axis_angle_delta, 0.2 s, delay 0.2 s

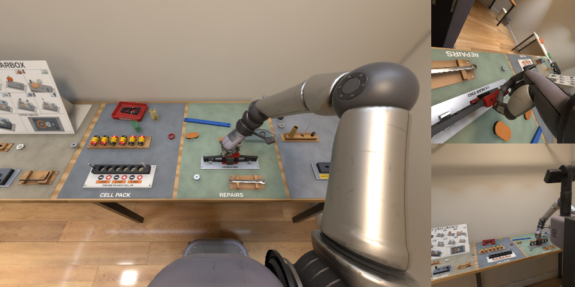R 445 -56 66, 0 0 -100, -44 90 0, 0, tips 15 29 90, 16 46 92, 6 37 55, -8 34 50. Base. Head 0 56. Camera 122 -2 618, 56 0 -83, 0 -100 0

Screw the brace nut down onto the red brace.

position: 0.2 -0.2 0.0; rotation: 0.00 0.00 -1.00 58.4; gripper: 0.0; thumb: 0.1 0.5 -0.2; index: 0.1 -0.6 -0.4; middle: 0.0 0.1 -0.2; ring: 0.0 0.1 -0.2
base: 0.0 0.0 0.0
head: -0.1 -0.1
